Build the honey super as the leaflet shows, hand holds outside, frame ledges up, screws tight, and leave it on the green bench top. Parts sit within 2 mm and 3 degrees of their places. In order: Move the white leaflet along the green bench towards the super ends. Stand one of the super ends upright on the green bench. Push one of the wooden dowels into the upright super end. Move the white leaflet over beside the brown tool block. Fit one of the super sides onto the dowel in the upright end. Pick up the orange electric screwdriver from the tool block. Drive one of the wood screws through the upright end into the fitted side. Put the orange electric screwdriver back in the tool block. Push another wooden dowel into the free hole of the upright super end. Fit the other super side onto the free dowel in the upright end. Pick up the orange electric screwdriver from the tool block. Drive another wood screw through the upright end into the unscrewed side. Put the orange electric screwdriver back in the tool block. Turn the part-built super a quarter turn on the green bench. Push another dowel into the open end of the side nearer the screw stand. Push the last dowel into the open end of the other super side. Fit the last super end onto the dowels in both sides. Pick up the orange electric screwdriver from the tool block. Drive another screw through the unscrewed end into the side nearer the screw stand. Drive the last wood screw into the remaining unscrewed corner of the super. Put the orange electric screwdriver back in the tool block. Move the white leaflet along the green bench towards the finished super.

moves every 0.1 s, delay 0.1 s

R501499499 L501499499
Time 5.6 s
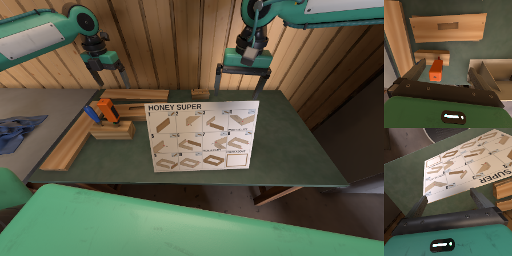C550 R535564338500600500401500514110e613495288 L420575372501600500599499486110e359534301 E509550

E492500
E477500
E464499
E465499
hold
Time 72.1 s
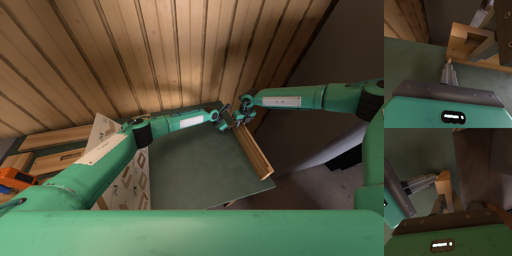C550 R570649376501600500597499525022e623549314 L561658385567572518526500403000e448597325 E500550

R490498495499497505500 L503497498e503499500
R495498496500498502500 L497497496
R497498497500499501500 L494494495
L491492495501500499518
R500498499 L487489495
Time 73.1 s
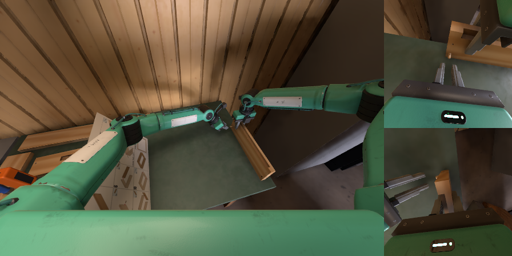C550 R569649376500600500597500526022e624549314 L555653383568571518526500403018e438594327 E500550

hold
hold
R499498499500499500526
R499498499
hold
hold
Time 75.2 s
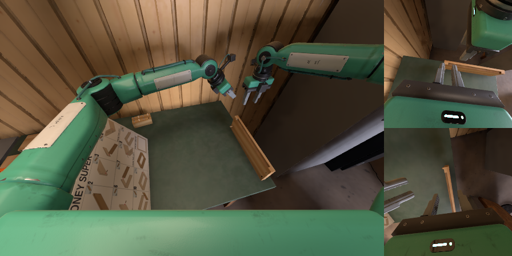C550 R569596376500600500597500526048e629525304 L551588382568571518526500403018e428558334 E500550

R498479498e496492500 L500480498
R499495498 L499496499
L500499500500499499500
hold
L499499498500500500500
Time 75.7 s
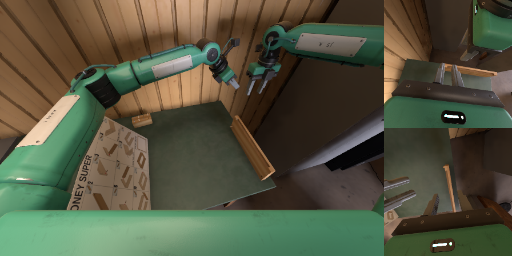C550 R569587376500600500597500526048e628523303 L551581382568571519526500404018e428555334 E500550

hold
hold
R499500499
hold
hold
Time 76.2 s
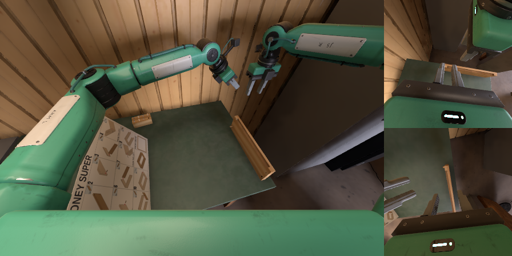C550 R569588376500600500597500526048e628523303 L551580382568571518526500403018e429555334 E500550

hold
hold
B501504505
B502510513
B502518522
B503525532
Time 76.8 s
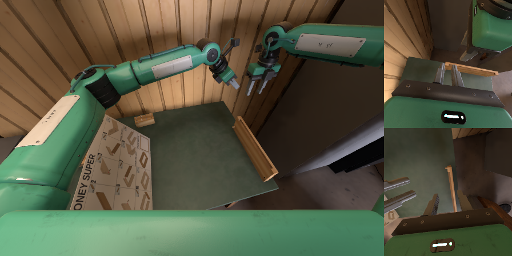C550 R569588376499600500597501526048e628523302 L551581382568571518526500403018e429555335 E500550

R495498498 B504532541
B505538549
B505544556
B505550564
B505555571
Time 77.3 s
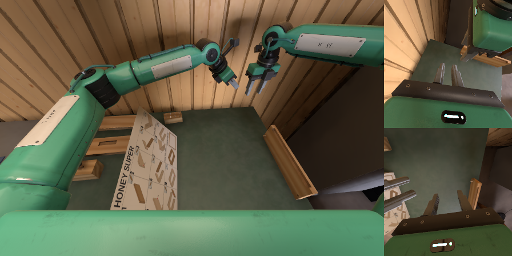C550 R568588375499600500597501526048e632523300 L551581382568571518526500403018e433555336 E500550

B506558575
B506561579
B506564582
B506565583
B506566584
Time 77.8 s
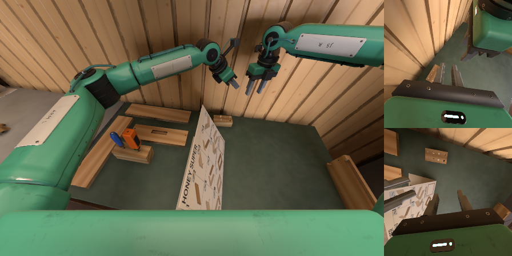C550 R569588375500600500597500526048e628523303 L551581382568571518526500403018e428554334 E500550

B505565583
B505564582
B506561579
B506557575
B497483478
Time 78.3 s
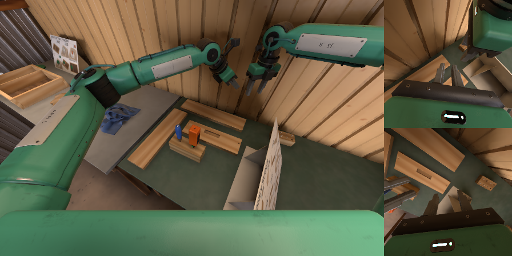C550 R569588375500600500597500526048e634523298 L551580382568571518526500403018e436555336 E500550

hold
hold
hold
hold
hold
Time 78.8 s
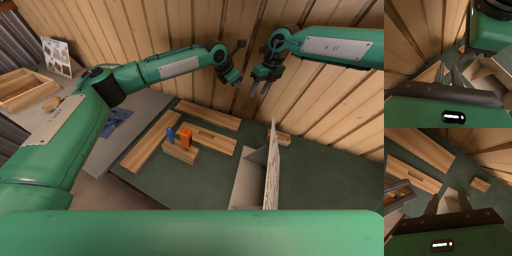C551 R570592373496600498597504525048e620524299 L553585379566574517525499403018e421553329 E500550

hold
hold
hold
hold
R516502498500500502500 L516501498 B501498498
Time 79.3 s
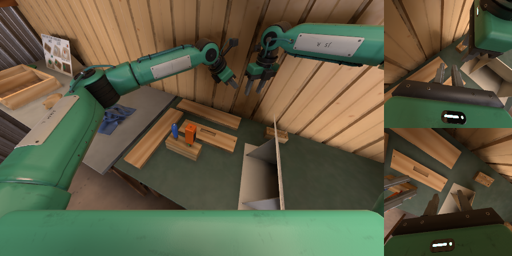C550 R570587376501600500597499526048e632523304 L552580383569570518526499403018e432555334 E500550

R500497496
L488496498
hold
hold
hold
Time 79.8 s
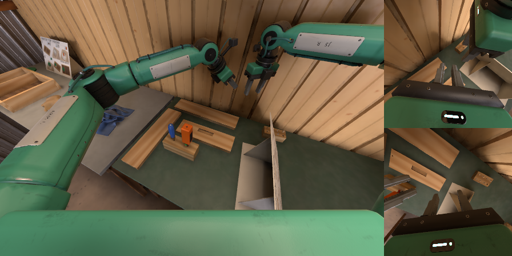C550 R568587375500600500596500527048e629522304 L550580383568571518526500403018e428555335 E500550

B500497497
B499495494
B498494493
B499496494
R498492499 L498492499 B501502502
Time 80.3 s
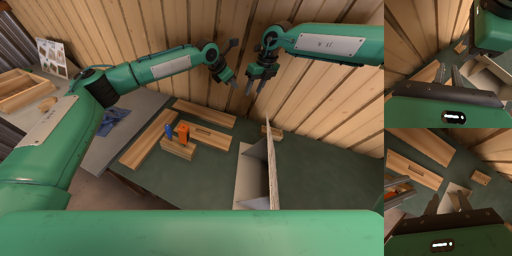C550 R568587375500600500596500527048e627523304 L550580382568571518526500403018e427555334 E500550

R498474500 L498474500
R494465500 L494465500
R497475497 L498476498
hold
R503500499 L503499498
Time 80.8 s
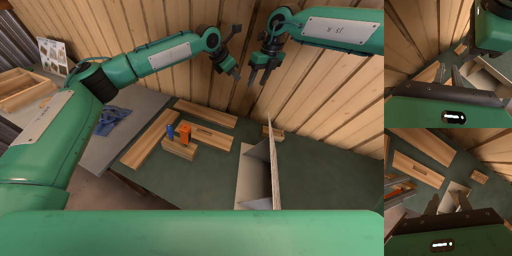C550 R568577375500600500596500526048e628519303 L550570382568571518526500403018e429550335 E500550

L499500500
hold
hold
R497498498 L497499498
L498499498
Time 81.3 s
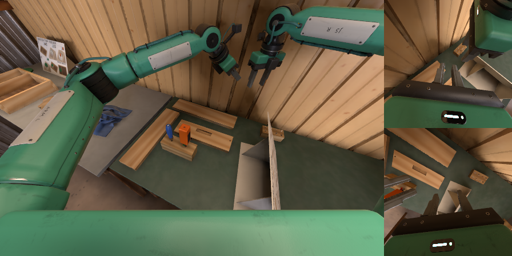C550 R568577375500600500596500527048e627519303 L550571382568571518526500403018e429550334 E500550

R498499499
L498499499
hold
hold
B498501497
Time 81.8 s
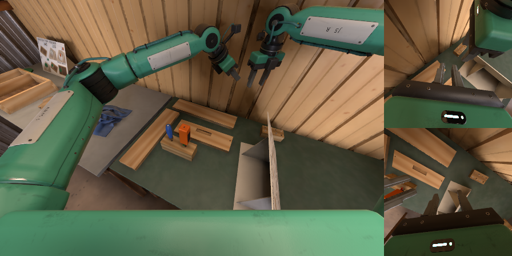C550 R567577375500600500596500527048e627519303 L549571382568571518526500403018e428550334 E500550

B495507489
B490516477
B485524464
B480532453
B476539443
